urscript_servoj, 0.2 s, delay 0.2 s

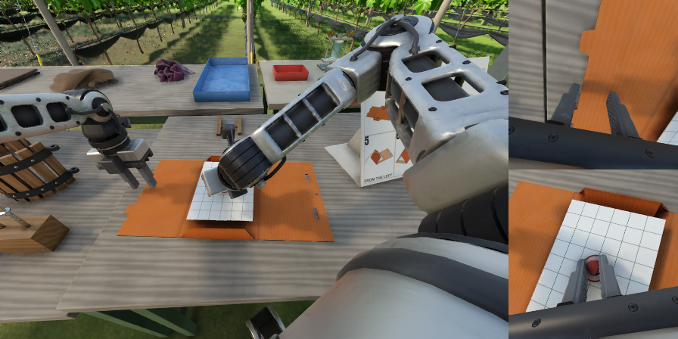R joints 105 43 -122 135 -137 75 108, 422 -158 46, 62 -5 -79, -8 -100 0, 16. L joints 102 1 -125 53 -52 71 6, 546 18 34, -6 -8 -99, -56 -82 10, 39. Torso joints 302. Base. Head -33 44. Camera 109 -45 400, 61 -39 -69, -54 -84 0
servoj([1.8329, 0.7497, -2.1289, 2.3476, -2.3919, 1.3035, 1.8883]) # right
rq_move(218) # right
servoj([1.7746, 0.0125, -2.1866, 0.9178, -0.9040, 1.2309, 0.1098]) # left
rq_move(165) # left
set_torso([0.302])
set_base([0.000, 0.000, 0.0000])
set_head([-0.5762, 0.7622])

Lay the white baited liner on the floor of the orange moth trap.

servoj([1.7965, 0.7370, -2.1380, 2.3356, -2.4303, 1.3096, 1.9139]) # right
rq_move(227) # right
servoj([1.7750, 0.0127, -2.1866, 0.9189, -0.9041, 1.2305, 0.1103]) # left
set_base([0.000, 0.000, -0.0002])
set_head([-0.5745, 0.7617])
